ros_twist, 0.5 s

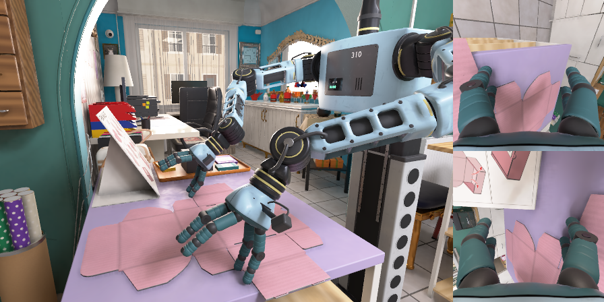R 651 -100 865, 77 -7 -63, -63 -9 -77, 112, tips 19 -66 131, 19 66 131, -19 64 132, -19 -66 131. L 661 290 854, 62 1 -78, 78 1 62, 112, tips 19 66 131, 19 -65 132, -19 -65 132, -19 66 131. Base. Camera 786 655 1130, -35 -91 -23, -93 37 -1

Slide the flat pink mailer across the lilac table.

right_twist: {linear: {x: -0.158, y: -0.022, z: -0.019}, angular: {x: 0.10, y: 0.39, z: -0.03}}
right_gripper: {position: 0.112}
right_thumb: {thumb_x: 0.000, thumb_y: 0.000, thumb_z: 0.000}
right_index: {index_x: 0.000, index_y: 0.000, index_z: 0.000}
right_middle: {middle_x: 0.000, middle_y: 0.004, middle_z: -0.003}
right_ring: {ring_x: 0.000, ring_y: 0.000, ring_z: 0.000}
left_twist: {linear: {x: -0.157, y: -0.016, z: -0.020}, angular: {x: 0.00, y: 0.39, z: -0.01}}
left_gripper: {position: 0.112}
left_thumb: {thumb_x: 0.000, thumb_y: 0.000, thumb_z: 0.000}
left_index: {index_x: 0.000, index_y: 0.000, index_z: 0.000}
left_middle: {middle_x: 0.000, middle_y: -0.002, middle_z: -0.001}
left_ring: {ring_x: 0.000, ring_y: 0.000, ring_z: 0.000}
cmd_vel: {linear: {x: 0.000, y: 0.000}, angular: {z: 0.000}}
